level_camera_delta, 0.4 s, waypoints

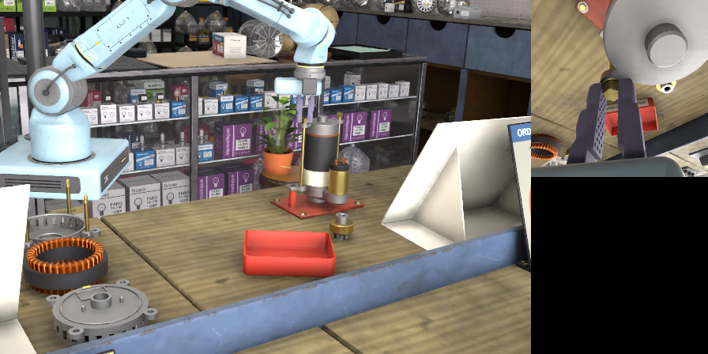R 106 304 1476, 0 100 -1, 100 0 -4, 12. Base. Camera 527, 1 29 96, 100 -3 0

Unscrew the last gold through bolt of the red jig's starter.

R497500505501398501488 B500500500
